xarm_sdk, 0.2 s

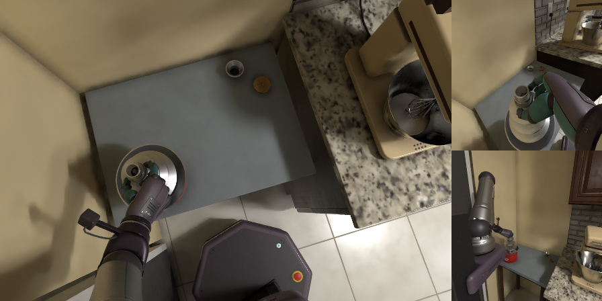R 513 66 1057, 67 11 -74, 17 -99 1, 26, tips 16 19 124, 16 73 126, 6 45 62, -10 43 56, -22 42 51. Base. Camera 345 -60 1803, 15 -9 -98, -52 -85 0
arm.set_servo_cartesian([513.2, 65.5, 1057.0, 179.6, -42.5, 10.1])
arm.set_gripper_position(228)
arm.move_thumb(16.3, 18.5, 124.4)
arm.move_index(15.7, 73.2, 125.5)
arm.move_middle(6.3, 45.3, 62.4)
arm.move_ring(-10.5, 43.2, 56.0)
arm.move_little(-22.0, 41.6, 50.7)
base.move(0.0, 0.0, 0.0)

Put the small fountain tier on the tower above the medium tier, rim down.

arm.set_servo_cartesian([513.4, 65.5, 1055.3, 179.6, -42.4, 10.1])
arm.set_gripper_position(326)
arm.move_thumb(13.3, 4.5, 123.5)
arm.move_index(14.7, 80.2, 125.5)
arm.move_middle(6.3, 44.6, 63.2)
arm.move_ring(-10.7, 43.5, 55.8)
arm.move_little(-21.4, 40.8, 51.3)
base.move(-0.1, -0.1, 0.0)
